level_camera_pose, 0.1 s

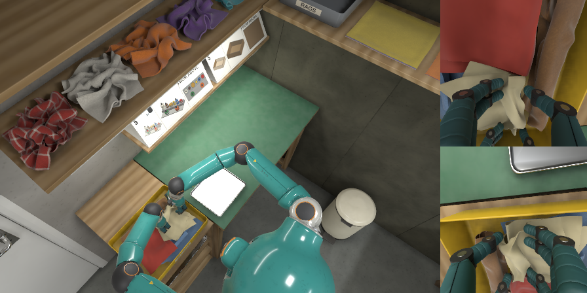R -190 1380 496, -14 99 1, 74 11 -66, 33, tips 0 -26 146, 12 25 147, -12 25 147. L -255 1379 412, -6 99 11, -78 -12 61, 33, tips 0 26 146, 12 -24 147, -12 -24 147. Base. Camera 1422, 1 86 51, 100 -1 0
R452845374486599501574511434033t500500500i500500500m500500500 L436845353494599511422488561033t500500500i500500500m500500500 B500500500

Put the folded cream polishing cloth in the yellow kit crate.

R452845374480598507574519435036t500499500i500501500m500501500 L436844353487598515423481561037t500501500i500498500m500498500
